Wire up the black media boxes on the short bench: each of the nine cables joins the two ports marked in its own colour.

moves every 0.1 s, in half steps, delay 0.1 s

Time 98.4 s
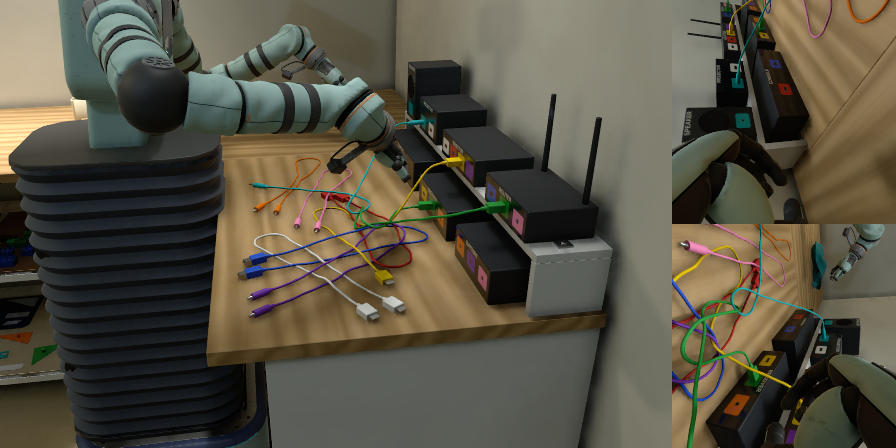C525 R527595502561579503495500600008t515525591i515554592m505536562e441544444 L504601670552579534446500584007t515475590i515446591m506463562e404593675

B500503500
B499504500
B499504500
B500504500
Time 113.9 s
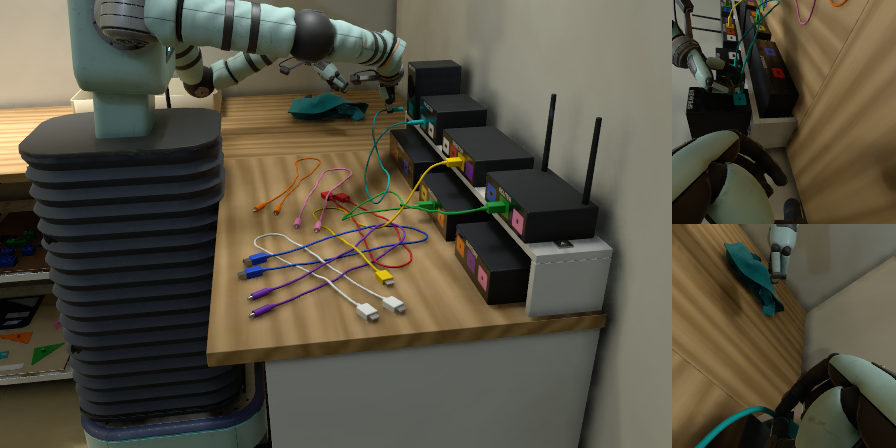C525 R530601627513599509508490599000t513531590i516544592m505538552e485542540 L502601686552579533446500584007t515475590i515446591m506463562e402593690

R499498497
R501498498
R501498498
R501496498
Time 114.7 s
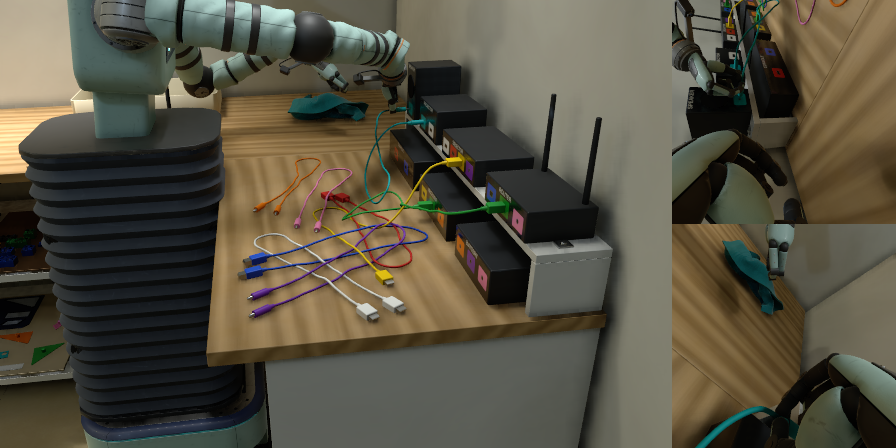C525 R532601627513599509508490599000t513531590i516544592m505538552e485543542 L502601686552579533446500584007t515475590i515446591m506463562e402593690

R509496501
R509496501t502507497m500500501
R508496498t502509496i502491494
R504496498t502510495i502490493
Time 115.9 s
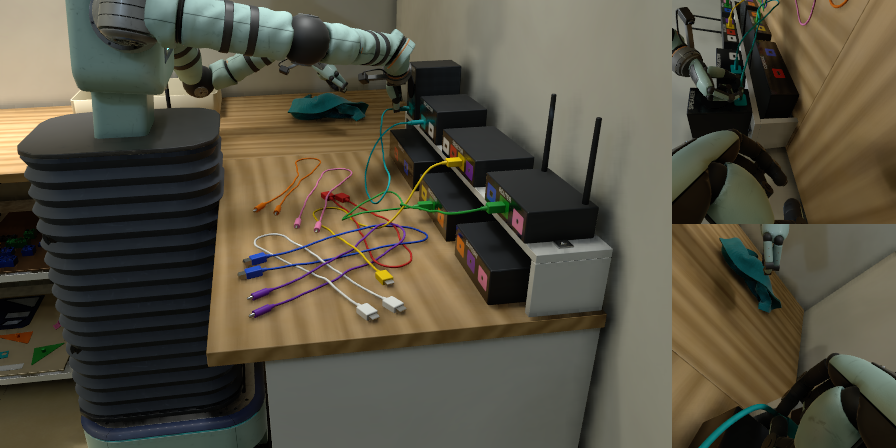C525 R535601628513599509508490599000t515531590i516544592m505538553e484544546 L501601686552579533446500584007t515475590i515446591m506463562e402593690

hold
R507496497
R502496497
R500496496
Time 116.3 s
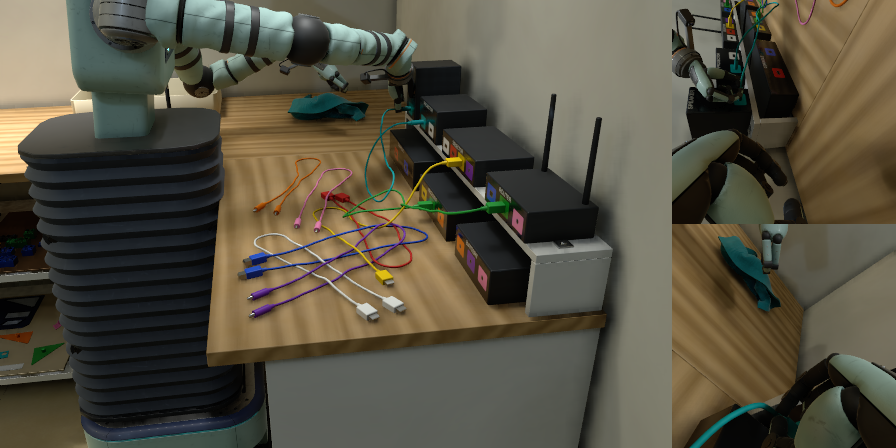C525 R536601628513599509508490599000t515531590i516544592m505538553e483545547 L502601686552579533446500584007t515475590i515446591m506463562e402593690

hold
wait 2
Rt501512494i502489492m500499501
Rt501505497i501497496m500499504
Rt500497500i499506499m500500505
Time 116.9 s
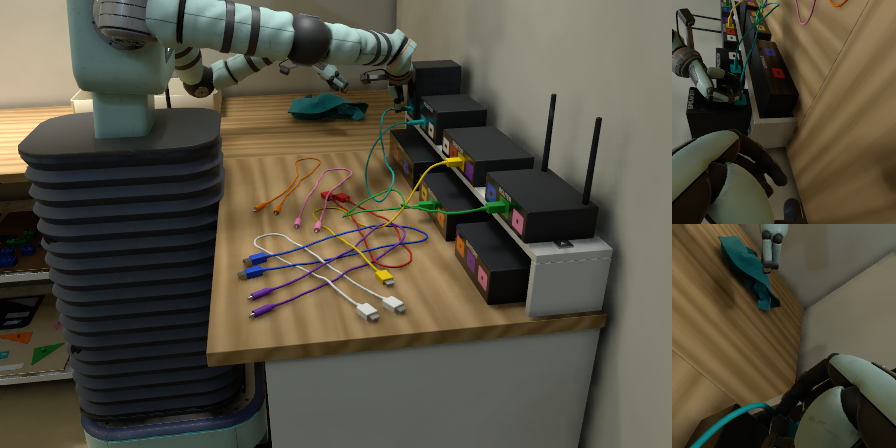C525 R536601628514599509508490599000t515531590i516544592m505538553e484544547 L502601686552579533446500584007t515475590i515446591m506463562e402593690

R502496497t500494501i499509500m500499507
Rt499493501i498509500m500499506
Ri498507500
Rt500498500i499502500
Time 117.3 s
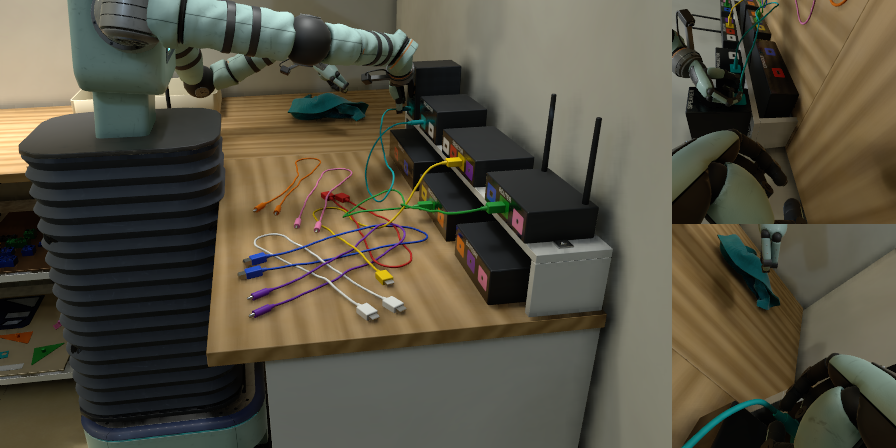C525 R536601627513599509508490599007t515526590i515553591m505536561e484544547 L502601686552579533446500584007t515475590i515446591m506463562e402593690

hold
hold
Ri500499500
R488484497
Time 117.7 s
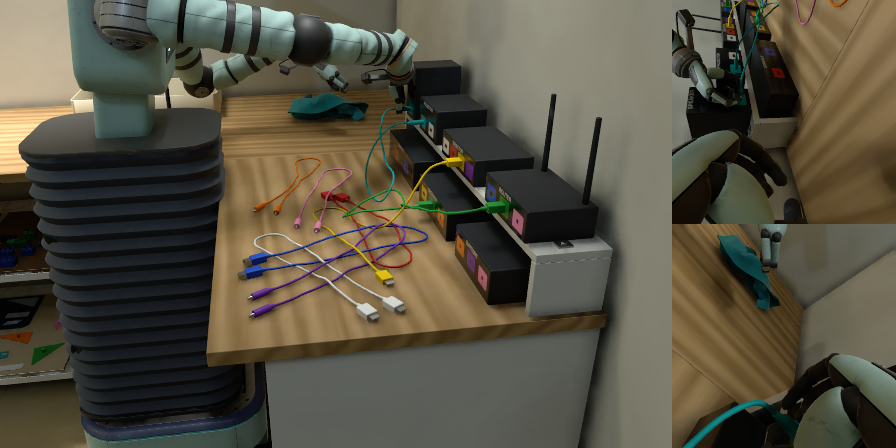C525 R536601627514599509508490599008t515525590i515554591m505536562e484544546 L502601686552579533446500584007t515475590i515446591m506463562e402593690

R467460496
R446454477499500497500e518444435
R430466450499500494500e515432414
R437484421497500493500e505440403
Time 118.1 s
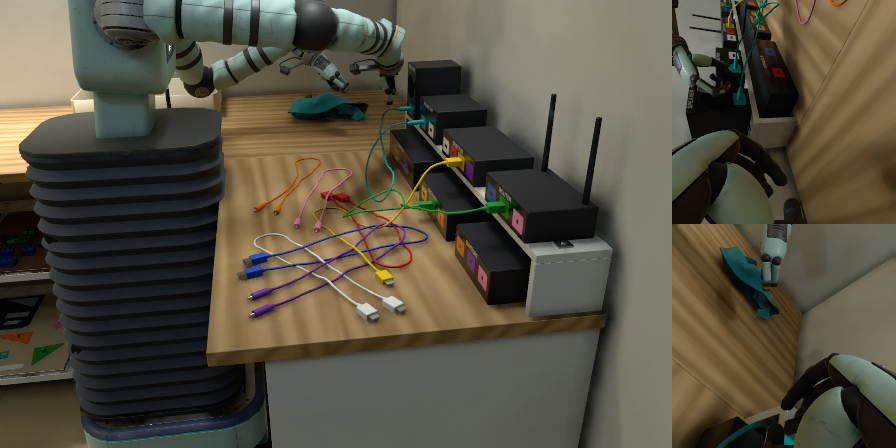C525 R528594624516598509508490599008t515524590i515554591m505536562e486537538 L502601686552579533446500584007t515475590i515446591m506463562e401593690

R462498397495500490500e496458402
R484506385494500487500e486472400
R493508381495500485500e479484403
R495510382495500485500e472490406
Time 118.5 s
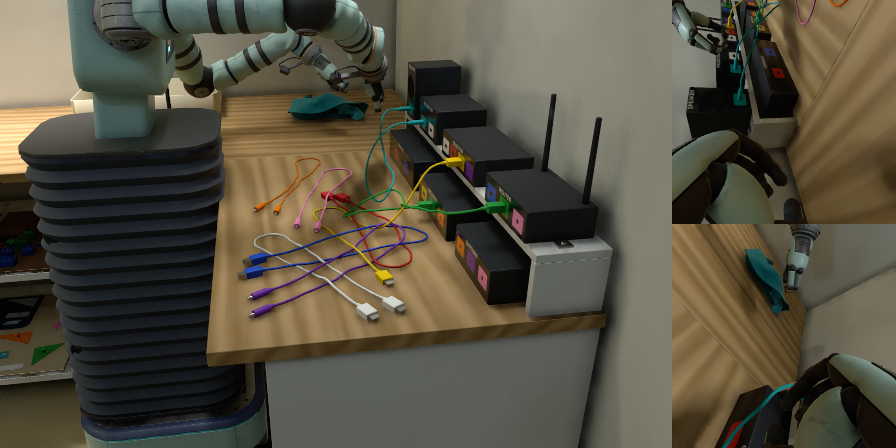C525 R522594602525597506508492599008t515524590i515554591m505536562e486526516 L502601686552579533446500584007t515475590i515446591m506463562e402593691

R496510384495500485500
R497508382494498484500
R497510382494498484500
R496510384494500484500
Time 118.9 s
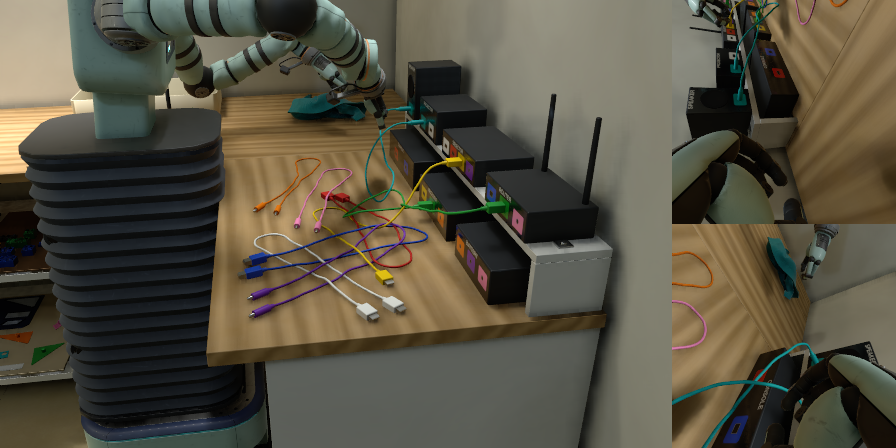C525 R523596577537593503506494600008t515524590i515554591m505536562e479524495 L502601686552579533446500584007t515475590i515446591m506463562e402593691

R496510384494500484500
R497508386495500485500
R497508386495498485500
R498508392495498485500e457474463
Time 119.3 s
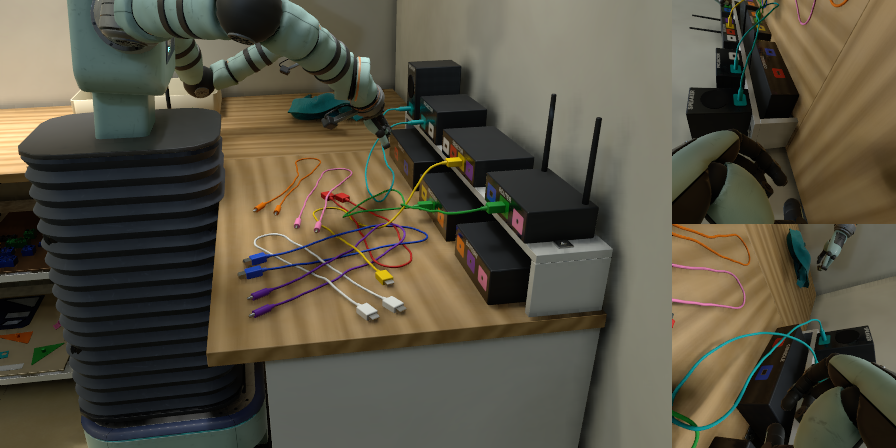C525 R524599551548588501505497600008t515524590i515554591m505536562e467523479 L502601686552579533446500584007t515475590i515446591m506463562e402593691

R499508405495500485500e453490465
R500506412495500485500e444526454 Le503500502
R498508411496498488500e433550450
R497504408496498488500
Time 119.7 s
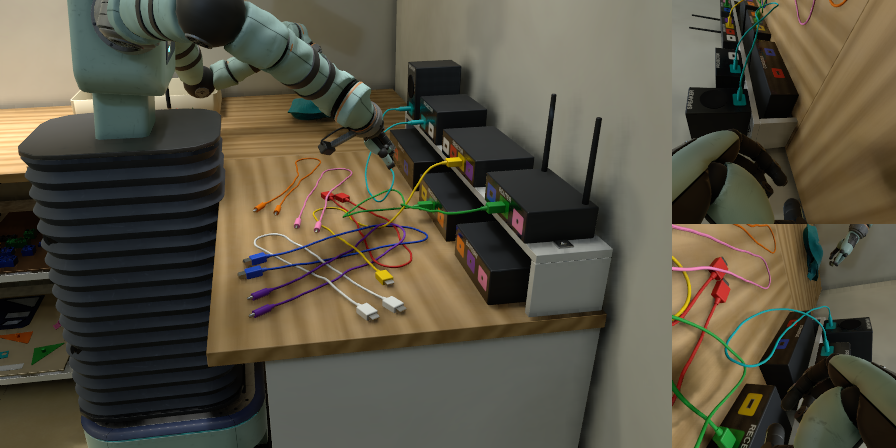C525 R524601530557582498505499600008t515524590i515554591m505536562e456522469 L502601686552579533446500584007t515475590i515446591m506463562e402593691

R495502437497498491500
R498500477499500494500
hold
hold
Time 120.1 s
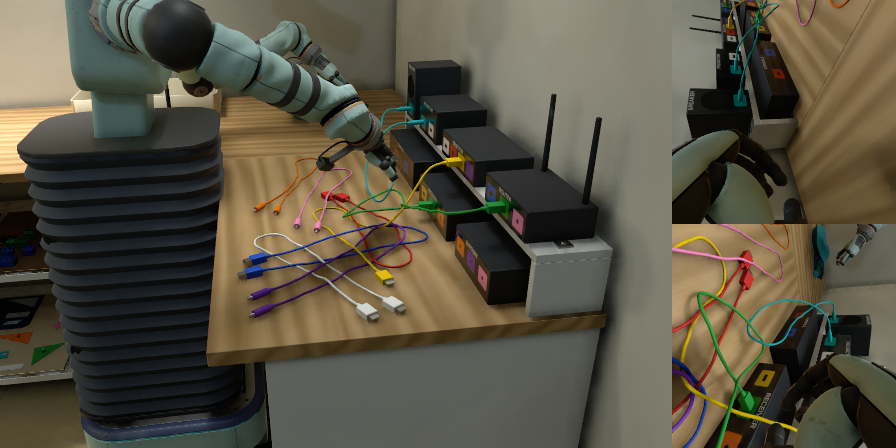C525 R525601519562579498504500600008t515524590i515554591m505536562e446528462 L502601686552579533446500584007t515475590i515446591m506463562e401592690

hold
hold
hold
R496498502
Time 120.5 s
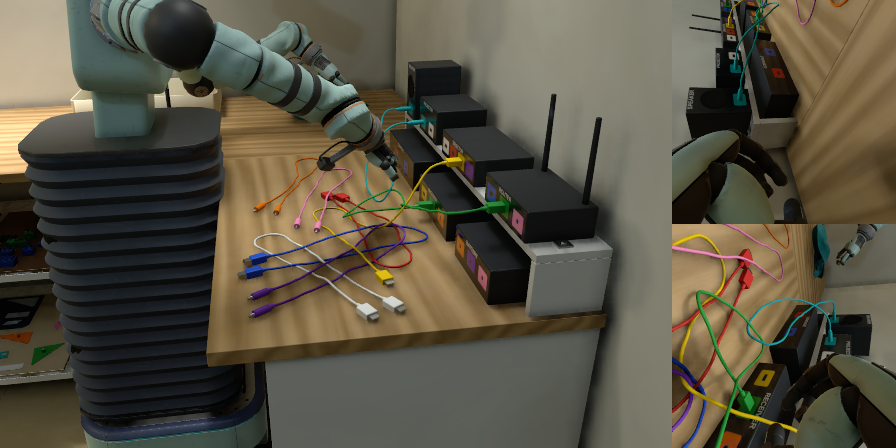C525 R525601519562579498504500600008t515524590i515554591m505536562e446528462 L502601686552579533446500584007t515475590i515446591m506463562e401592690

hold
hold
hold
hold
B500499500
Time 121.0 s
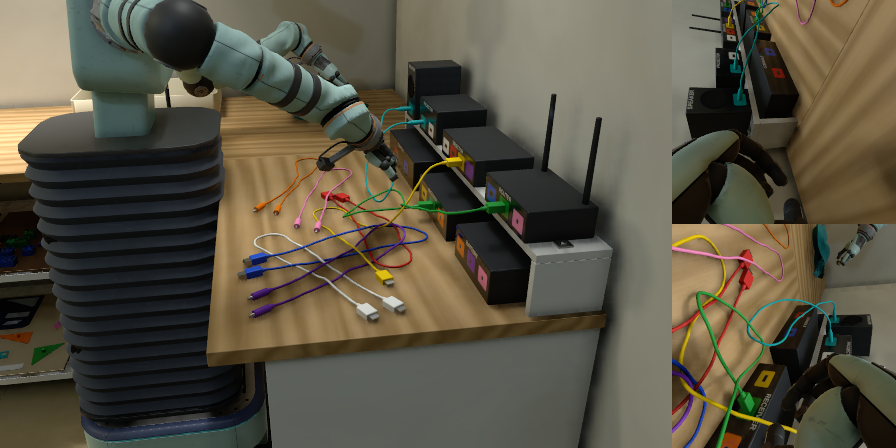C525 R525602519562579498504500600008t515524590i515554591m505536562e446528462 L502601686552579533446500584007t515475590i515446591m506463562e402592690

B500496500
B500493500
B500492500
B500492500
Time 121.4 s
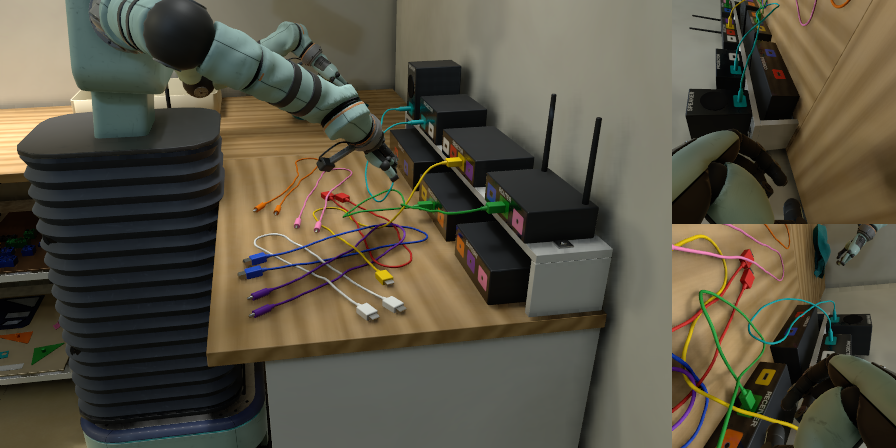C525 R525602518562579497504500600008t515524590i515554591m505536562e447528461 L502601684552579533446500584007t515475590i515446591m506463562e402592689

B500492500
B500494500
hold
hold
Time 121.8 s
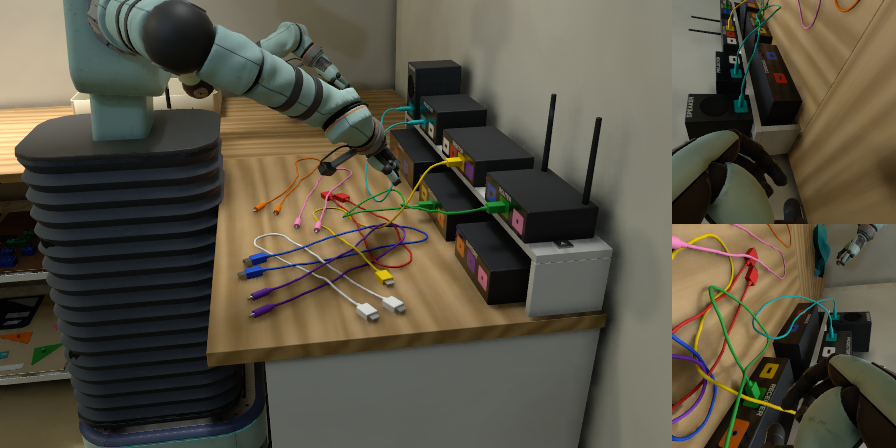C525 R525602514562579498504500600008t515524590i515554591m505536562e447528458 L503601681552579534446500584007t515475590i515446591m506463562e402592686

B500500500
R498496503 B500499500
hold
B500498500
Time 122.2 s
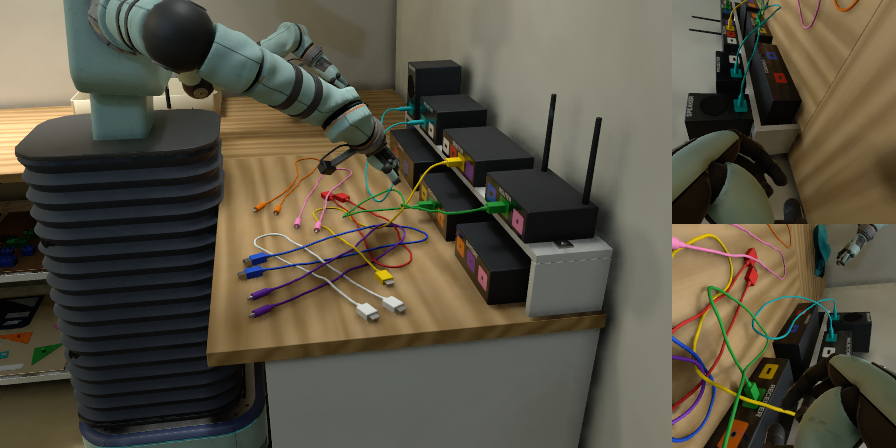C525 R525602515562579497504500600008t515524590i515554591m505536562e447528457 L503601681552579533446500584007t515475590i515446591m506463562e402592685

hold
B500498500
B500497500
B500497500
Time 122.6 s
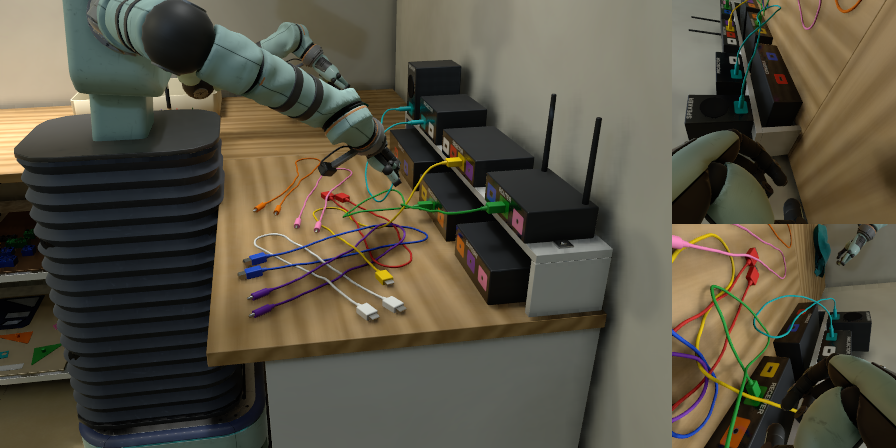C525 R525602513562579498504500600008t515524590i515554591m505536562e447528457 L503601680552579533446500584007t515475590i515446591m506463562e402592685

B500497500
B500497500
B500496501
B500496500
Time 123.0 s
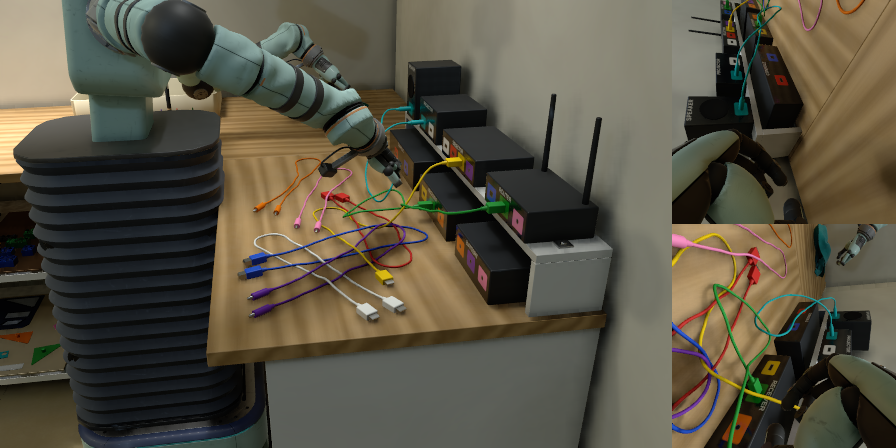C525 R526602512562579498504500600008t515524590i515554591m505536562e447528455 L503601679552579533446500584007t515475590i515446591m506463562e402592683

B500496500
B500495500
B500495500
B500495500
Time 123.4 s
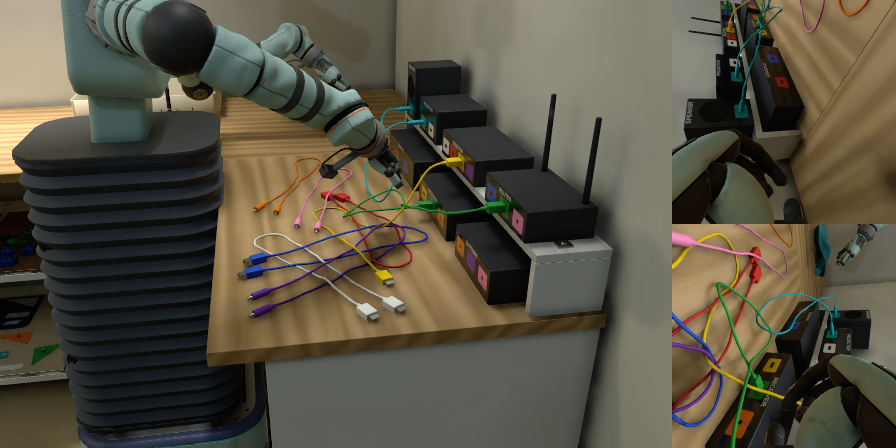C525 R526602510562579498504500600008t515524590i515554591m505536562e448528453 L503601677552579533446500584007t515475590i515446591m506463562e403592681

B500495500
B500495500
B500495500
B500495500
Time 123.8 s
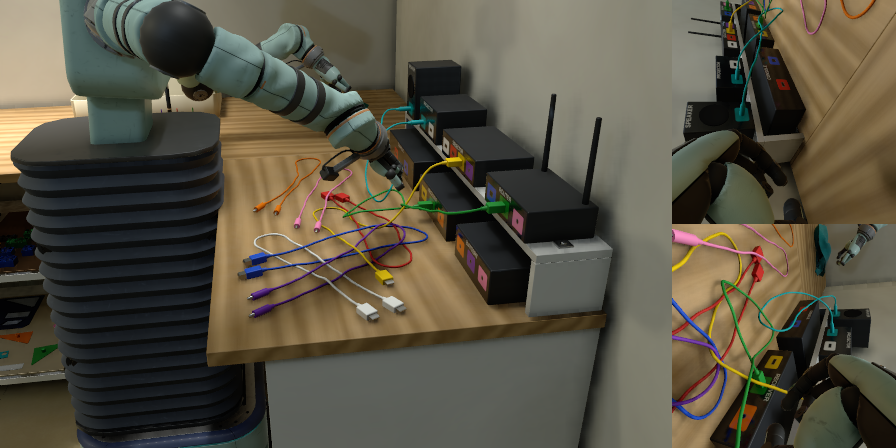C525 R526602508562579498504500600008t515524590i515554591m505536562e448528451 L503601674552579533446500584007t515475590i515446591m506463562e403592679

B500495500
B500495500
B500494500
B500494500
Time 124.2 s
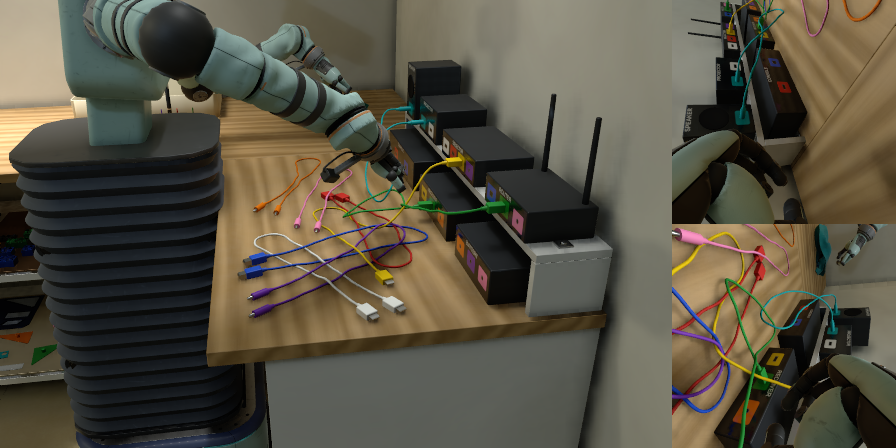C525 R527602506562579498504500600008t515524590i515554591m505536562e448528449 L504601672552579533446500584007t515475590i515446591m506463562e403592677

B500495501
B500495501
B500495500
B500495500
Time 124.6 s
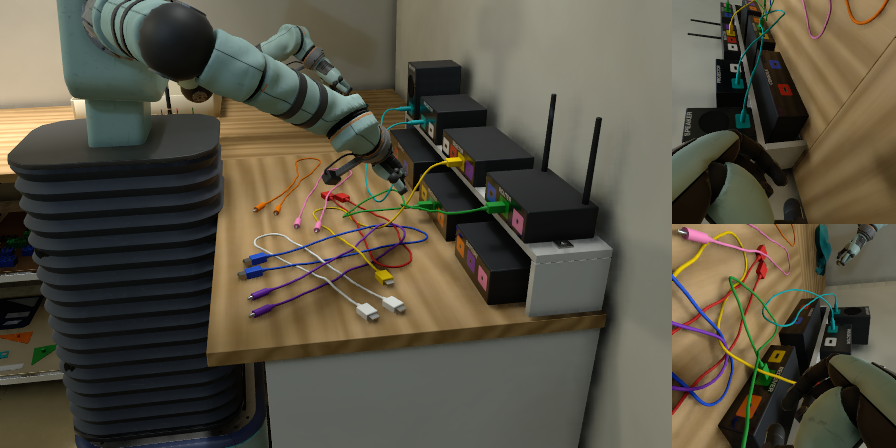C525 R527602503562579498504500600008t515524590i515554591m505536562e449528447 L504601670552579533446500584007t515475590i515446591m506463562e403592674

B500495500
B500495500
B500495500
B500496500
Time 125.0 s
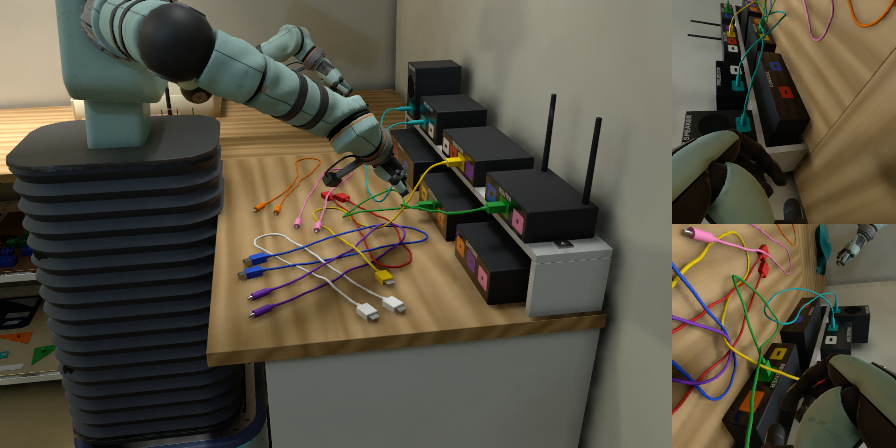C525 R527602501562579498504500600008t515524590i515554591m505536562e449528445 L504601668552579533446500584007t515475590i515446591m506463562e404592672

B500496500
B500496500
B500496500
B500497500
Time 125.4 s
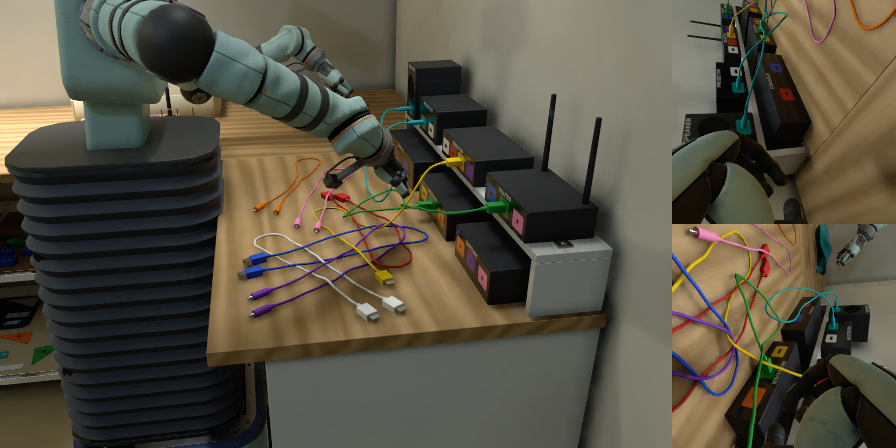C525 R528602500562579498504500600008t515524590i515554591m505536562e449528443 L504601666552579533446500584007t515475590i515446591m506463562e404592670

B500497500
B500497500
hold
B500498500
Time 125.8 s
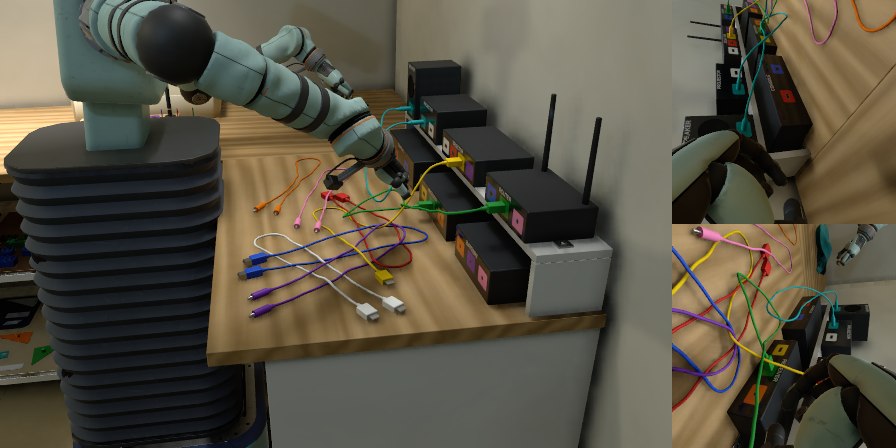C525 R528602498562579498504500600008t515524590i515554591m505536562e450528441 L505601665552579533446500584007t515475590i515446591m506463562e404592669

hold
B500498500
hold
hold
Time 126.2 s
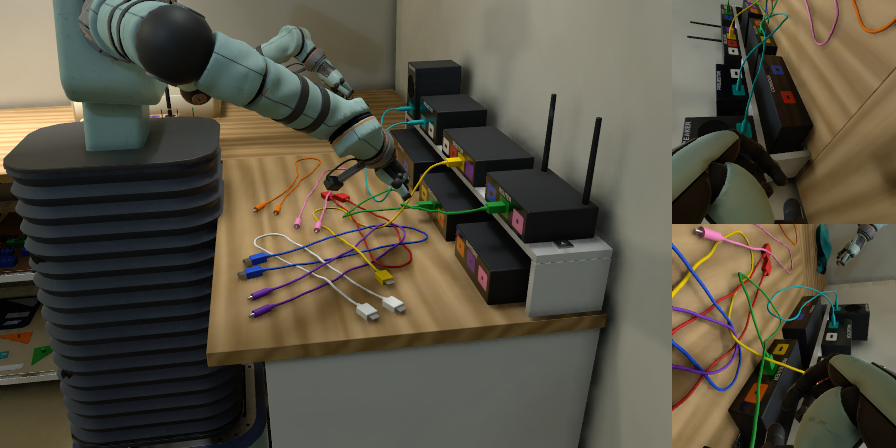C525 R528602498562579498504500600008t515524590i515554591m505536562e450528441 L505601664552579533446500584007t515475590i515446591m506463562e404592668

hold
B500496500
B500486500
B501474501
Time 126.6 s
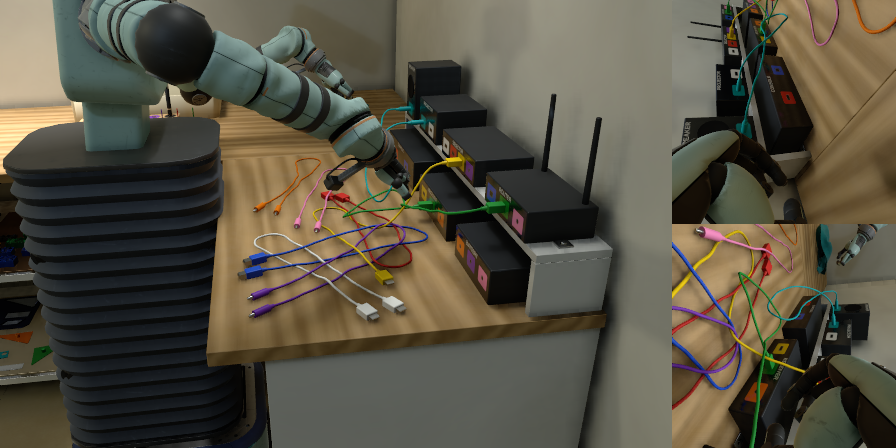C525 R528601497562579497504500600008t515524590i515554591m505536562e450528440 L505602663552579533446500584007t515475590i515446591m506463562e404592668

B501462501
B500452501
B500444501
B500440501
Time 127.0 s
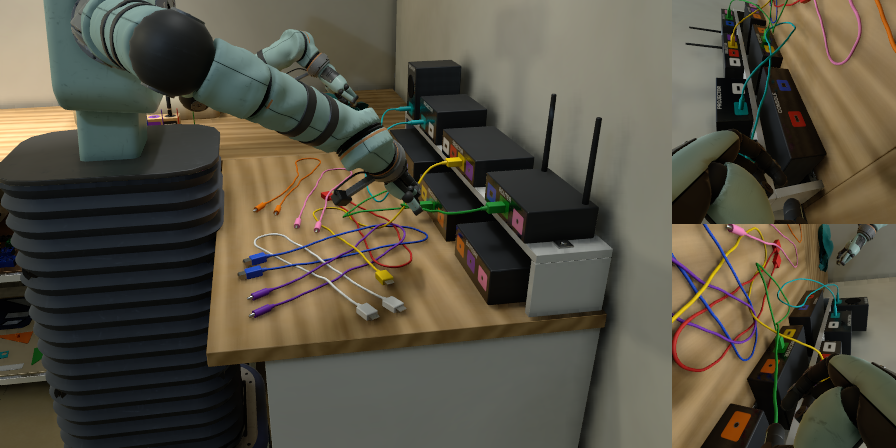C525 R531602479562579498503500600008t515524590i515554591m505536562e452529424 L508601645552579533446500584007t515475590i515446591m506463562e407592652

B500438501
B500438501
B500441500
B500446500
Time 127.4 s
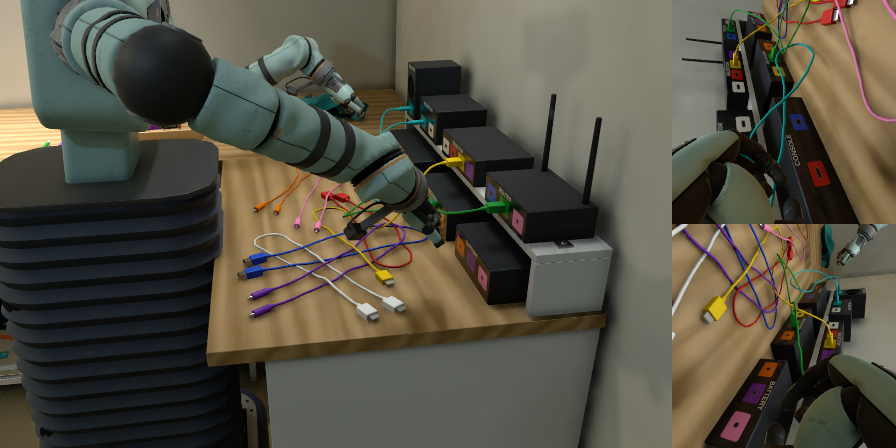C525 R535602452562579498503500600008t515524590i515554591m505536562e457528398 L511601618551579534445500584007t515475590i515446591m506463562e410592625

B501454501
B501465501
B500476500
B500488500
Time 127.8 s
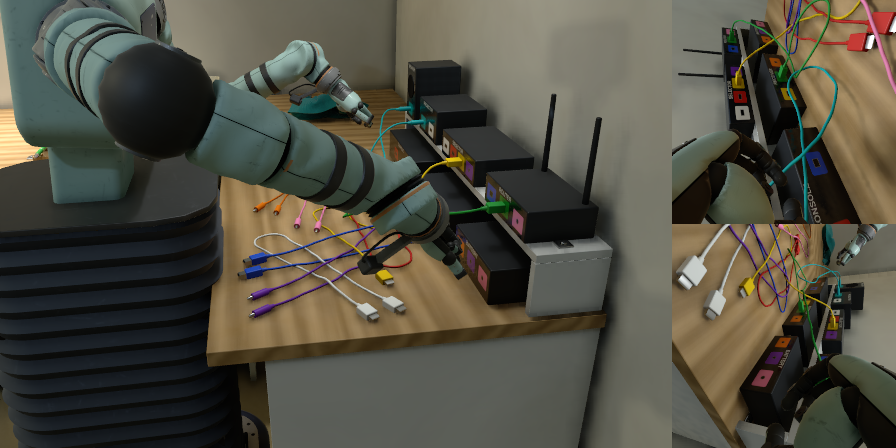C525 R538602433561579499503499600008t515524590i515554591m505536562e461528378 L514601599551579534445499584007t515475590i515446591m506463562e413592605

hold
hold
hold
hold
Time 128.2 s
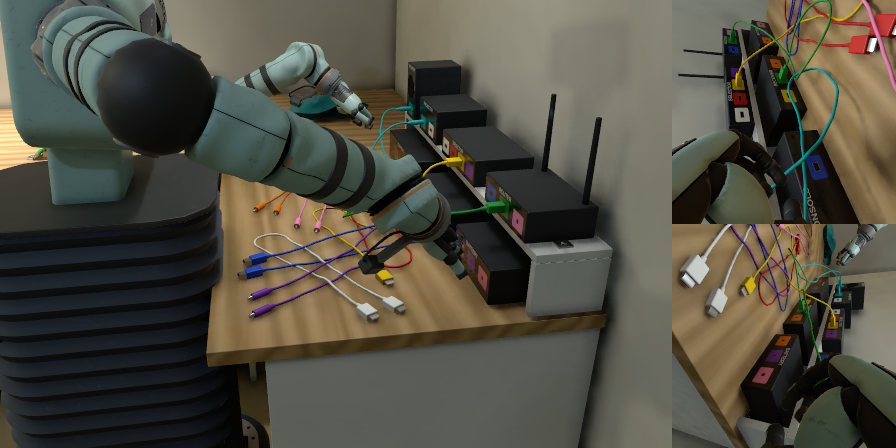C525 R538601433562579498503500600008t515524590i515554591m505536562e461528375 L514602599551579534445500584007t515475590i515446591m506463562e414592602

hold
hold
hold
hold
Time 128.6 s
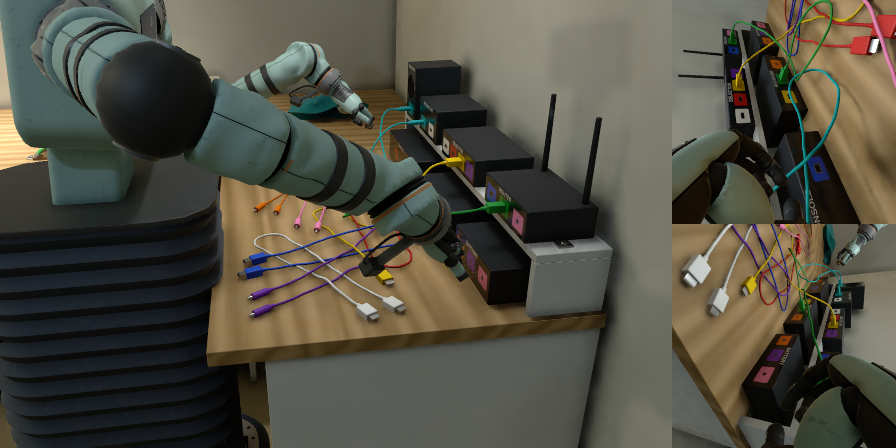C525 R538602432562579498503500600008t515524590i515554591m505536562e461528375 L514601598551579534445500584007t515475590i515446591m506463562e414592602

L477486499
L454472494
L436462492
L429460492e449490517
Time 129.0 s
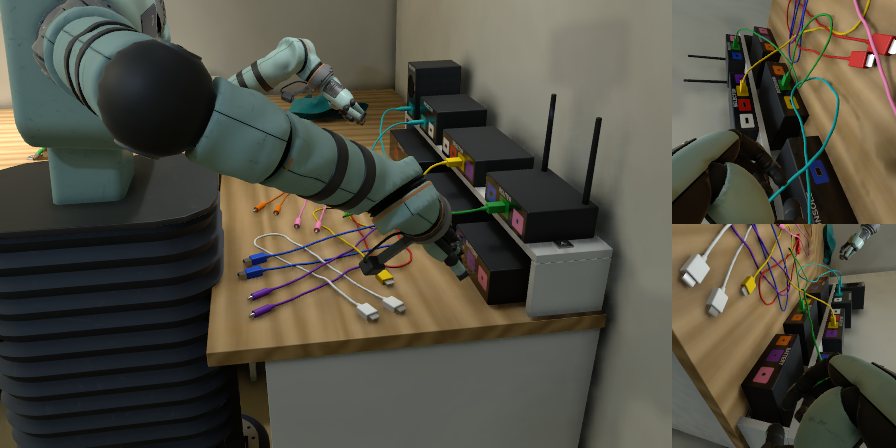C525 R539602433562579498503500600008t515524590i515554591m505536562e461528375 L508598598552579534445500584007t515475590i515446591m506463562e410592604

L433462493e451490514
L444468495e461488513
L468482498
hold
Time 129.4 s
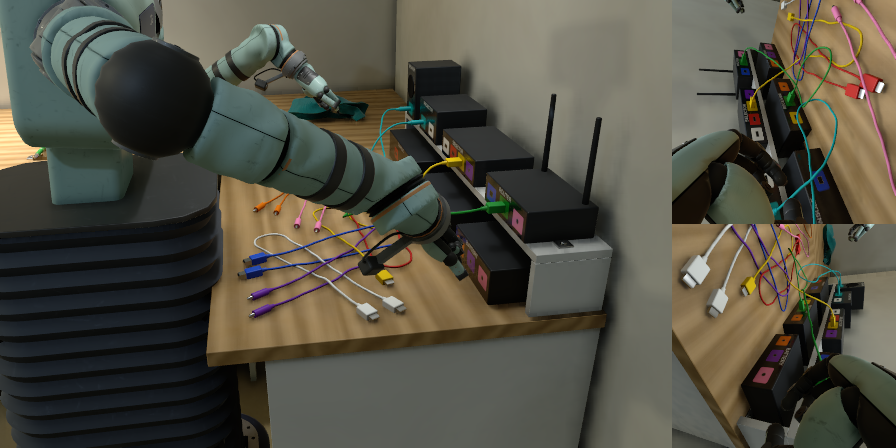C525 R538602432562579498503500600008t515524590i515554591m505536562e461528375 L495590596552579534445500584007t515475590i515446591m506463562e399589607

L498498499
L498498499
hold
L498502499499498502500
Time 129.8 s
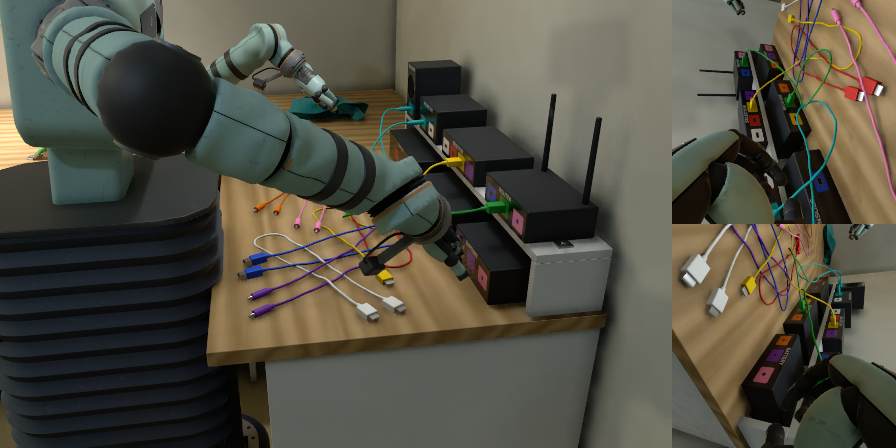C525 R539602433562579498503500600008t515524590i515554591m505536562e461528375 L494590596551579534445500584007t515475590i515446591m506463562e398589607

L499514497495490508500
L500528493490482515500e516512486
L501542487488472523500e522520476
L502554478484462528500e529524469
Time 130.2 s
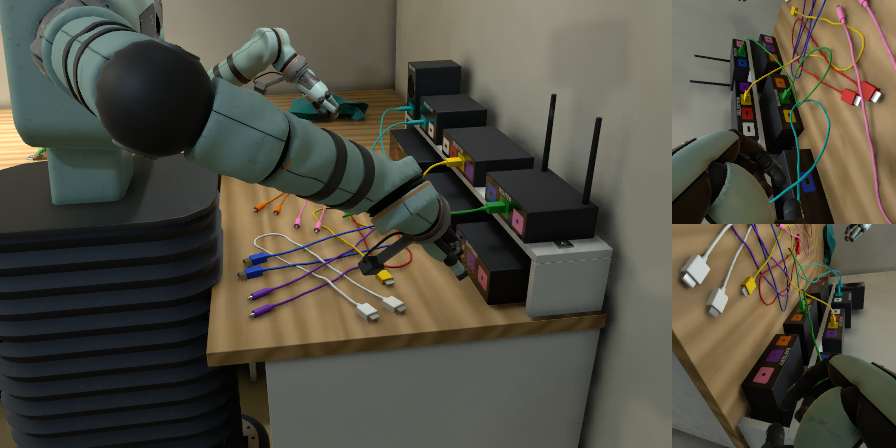C525 R538602433562579498503500600008t515524590i515554591m505536562e461528375 L494596595541585534437499578007t515475590i515446591m506463562e399590606

L503560469482452531500e535526463
L503562462484444532500
L505558456488436530500
L508550450494430525500e549524446
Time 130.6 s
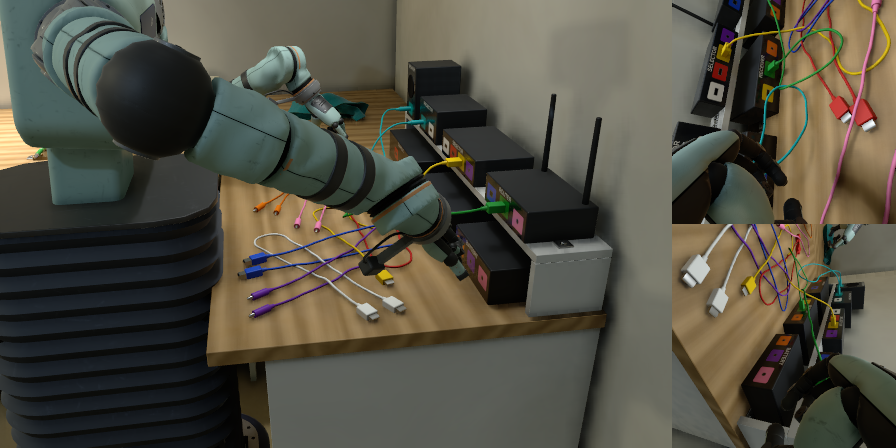C525 R538602432562579498503500600008t515524590i515554591m505536562e461528375 L495610587507595532413490549007t515475590i515446591m506463562e407596598

L510540444498426518500e550520444
L512526441502426508500e551516443
L516510441507428497500e549512441
L517496444510432488500e544508443
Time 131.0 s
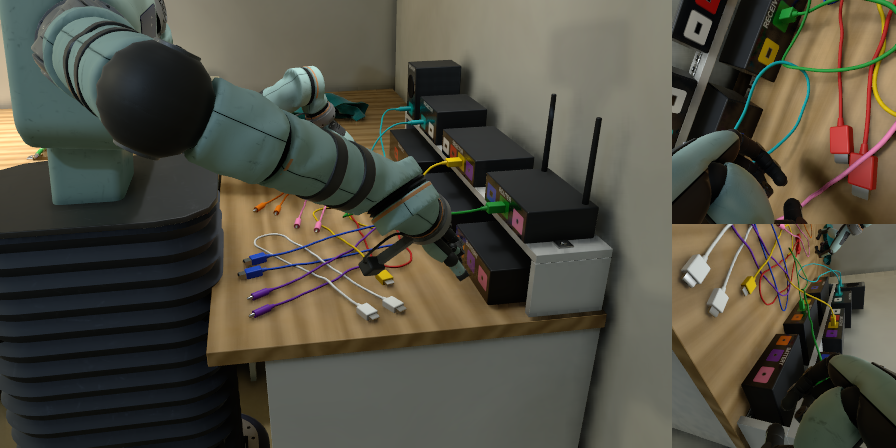C525 R538602432562579498503500600008t515524590i515554591m505536562e461528375 L497618575480594527402480496007t515475590i515446591m506463562e418601586

L515486448513438480500e539504447
L514478452513448475500e535502453
L514474459511458472500e529500462
L511474469509468475500e522498469
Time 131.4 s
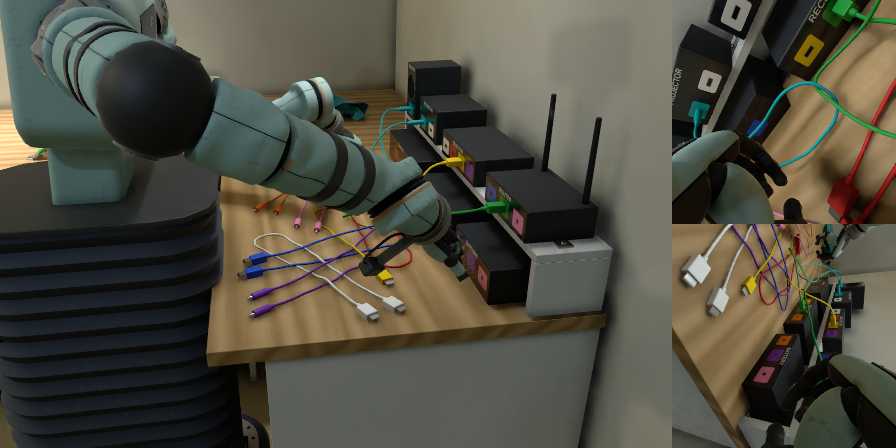C525 R538602432562579498503500600008t515524590i515554591m505536562e461528375 L501615564483594528412497453007t515475590i515446591m506463562e427602574

L505478477506478480500e516498479
L503486488503488488500e509498489
Le505498496
L497498501
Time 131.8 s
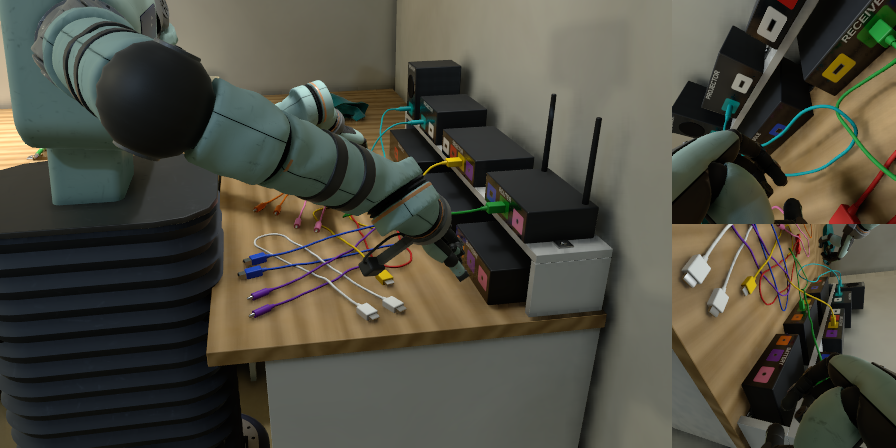C525 R538602432562579498503500600008t515524590i515554591m505536562e461528375 L503612559490595530420510441007t515475590i515446591m506463562e430602569

L496498502500500500500
hold
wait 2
L499524502
L499548502
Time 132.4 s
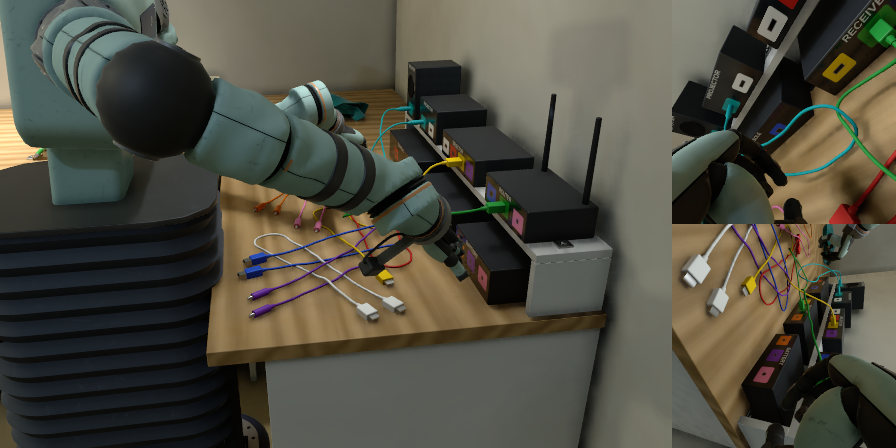C525 R538602432562579498503500600008t515524590i515554591m505536562e461528375 L503612559490595530420511441007t515475590i515446591m506463562e430602569

L496550502
L497540501e499496521
L499520502
L499504502
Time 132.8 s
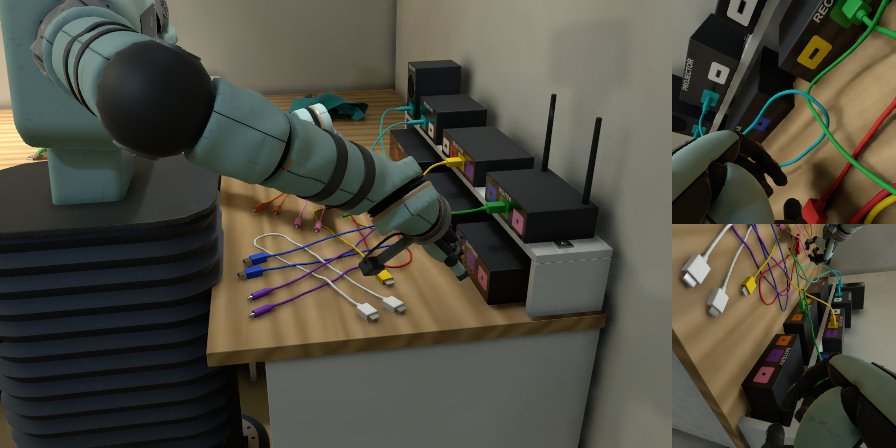C525 R538602432562579498503500600008t515524590i515554591m505536562e461528375 L503623560490595531420511441007t515475590i515446591m506463562e428601573

hold
hold
L498514503
L498532503
L498534503
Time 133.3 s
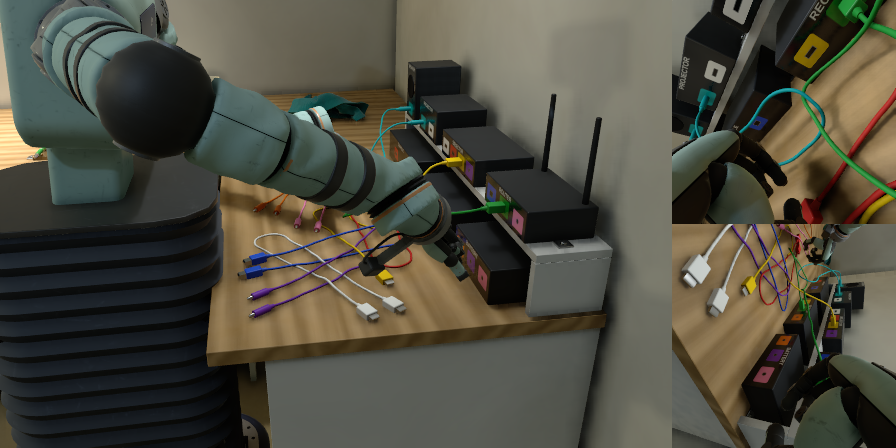C525 R538602432562579498503500600008t515524590i515554591m505536562e461528375 L503624560490595530420510441007t515475590i515446591m506463562e428601575

L499526502498502499500
L497520501
L497514501
L499508502
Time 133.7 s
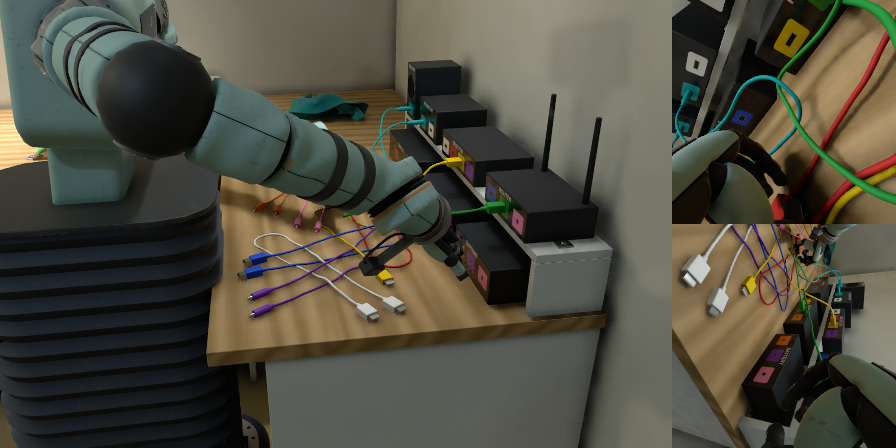C525 R538602432562579498503500600008t515524590i515554591m505536562e461528375 L503631560491595530419511442007t515475590i515446591m506463562e427601577

hold
Lt501501501
hold
Lt501499501i500502500
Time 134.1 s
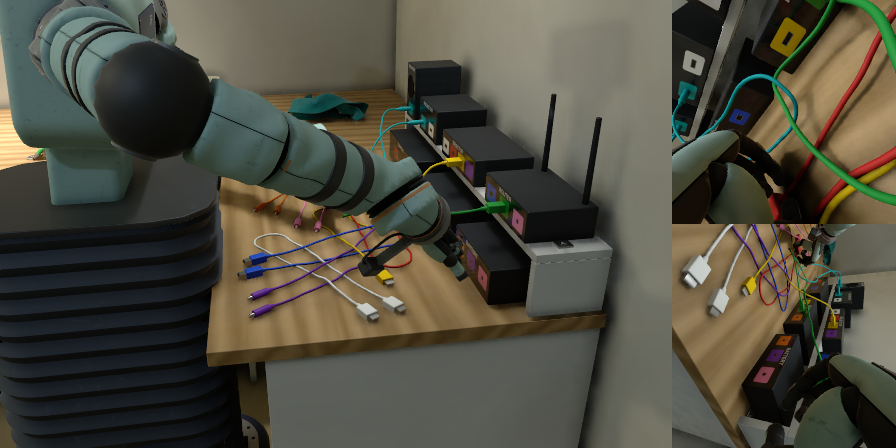C525 R538602432562579498503500600008t515524590i515554591m505536562e461528375 L503632560491595530419510442007t514474589i515446591m506463562e428601577

Lt501496501i500504500
Li500504500
Li500505500
Li500505500
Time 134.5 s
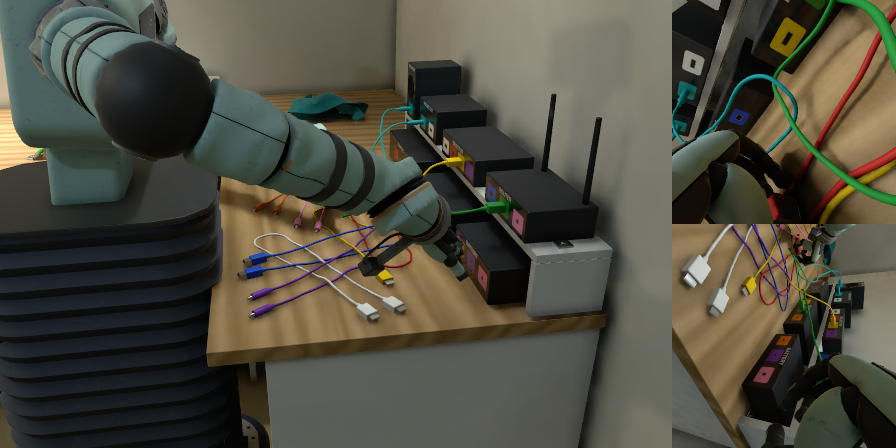C525 R538602432562579498503500600008t515524590i515554591m505536562e461528375 L503632559491595530419510442004t513473589i515449591m506463562e428601577

Li500505500
Lt501503501i501505500
hold
Li501504500
